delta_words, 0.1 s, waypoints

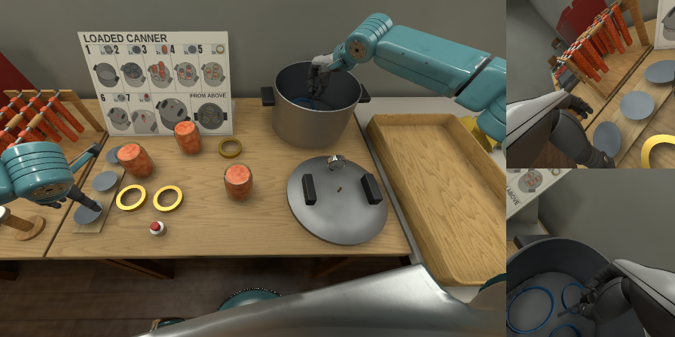R 192 387 559, 0 100 4, -28 -4 96, 11, tips 15 31 124, 24 57 125, 6 57 125. L -424 455 209, 0 100 0, 99 0 -16, 83, tips 15 2 125, 24 -95 126, 6 -96 125. Base. Camera 1322, 0 82 57, 100 0 0

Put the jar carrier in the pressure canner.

R down 1 open 2t500499500i500501500m500501500 L right 2 down 24 near 2 tipaway 0 open 1t500500500i500500500m500501500 B500500500
